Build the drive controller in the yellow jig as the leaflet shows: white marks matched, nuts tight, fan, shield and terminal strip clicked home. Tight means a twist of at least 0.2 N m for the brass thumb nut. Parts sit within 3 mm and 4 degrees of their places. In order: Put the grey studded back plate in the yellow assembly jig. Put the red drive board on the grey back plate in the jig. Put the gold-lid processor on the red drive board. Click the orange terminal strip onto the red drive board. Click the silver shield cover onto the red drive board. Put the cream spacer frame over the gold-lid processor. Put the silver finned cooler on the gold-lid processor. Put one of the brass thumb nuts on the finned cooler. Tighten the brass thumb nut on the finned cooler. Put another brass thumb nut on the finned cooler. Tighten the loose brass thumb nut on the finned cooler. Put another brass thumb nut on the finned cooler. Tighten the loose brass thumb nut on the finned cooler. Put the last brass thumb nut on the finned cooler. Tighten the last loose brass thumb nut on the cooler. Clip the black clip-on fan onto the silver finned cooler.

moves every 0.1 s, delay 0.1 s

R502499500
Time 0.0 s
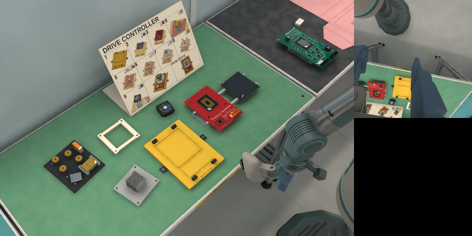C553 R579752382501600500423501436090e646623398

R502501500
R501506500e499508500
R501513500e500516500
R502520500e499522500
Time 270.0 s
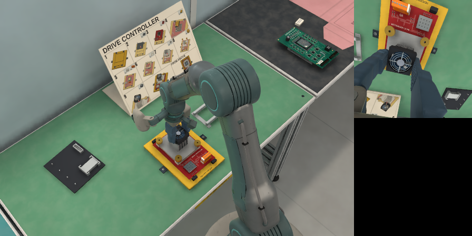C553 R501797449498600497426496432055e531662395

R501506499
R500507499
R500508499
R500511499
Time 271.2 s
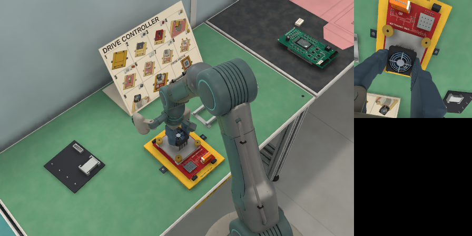C553 R501799449498600498427497432055e531662396

hold
R501495499500500500500
hold
hold
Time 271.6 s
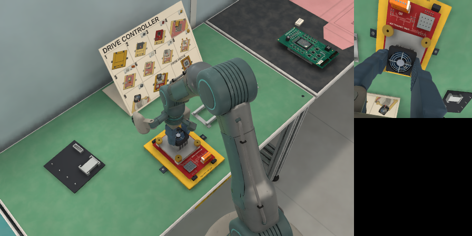C553 R501799449498600497427496432055e531662396

R500496499
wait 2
R500498499
R500500499500500499510
hold
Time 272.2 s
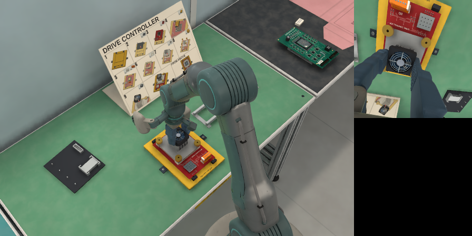C553 R501799449498600497427497432055e531662396

R501499499500500500500
hold
R501499498
R499499497
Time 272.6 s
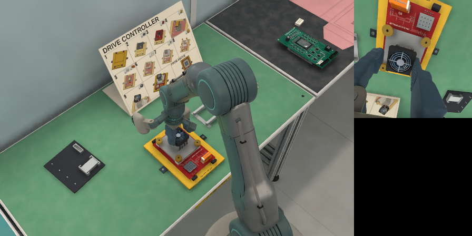C553 R500799449498600498427497432065e531662396

R498499497
R498499497
hold
hold
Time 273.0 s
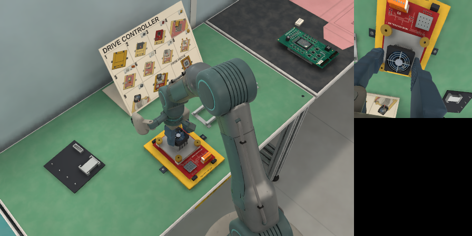C553 R500799448498600497427497432065e530662396

hold
R501491499
R501483499
R501471498
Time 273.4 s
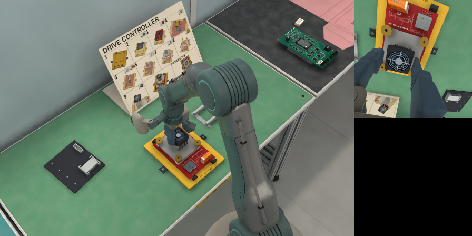C553 R500796448498600497427497432065e532661394

R501463497
R504460492
R507462487
R508467486
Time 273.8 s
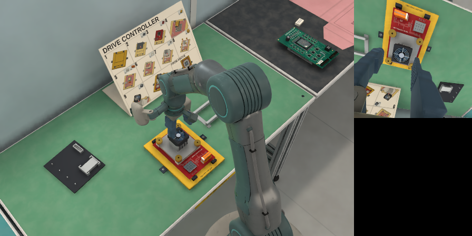C553 R501780445498600498427497432065e537654383

R507473488
R505482492
R503489494
R501495497
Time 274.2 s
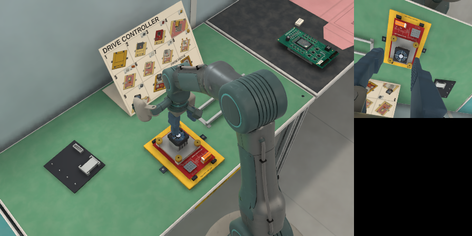C553 R504772442498600498427497432065e541651376

hold
hold
hold
hold
